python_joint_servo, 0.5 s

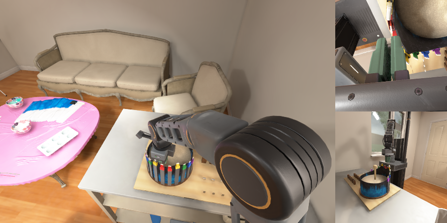R joints -41 15 116 0 49 -41, 359 257 1015, 1 1 -100, 99 -15 0, 5. Torso joints 538. Base. Camera 23 180 1574, 74 12 -66, 16 -99 0
arm.servo_j([-0.709, 0.256, 2.029, 0.005, 0.847, -0.717])
arm.gripper.move(0.005)
torso.move(0.538)
base.move(0.000, 0.000, 0.000)

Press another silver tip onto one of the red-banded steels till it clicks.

arm.servo_j([-0.709, 0.313, 2.050, 0.005, 0.769, -0.717])
arm.gripper.move(0.000)
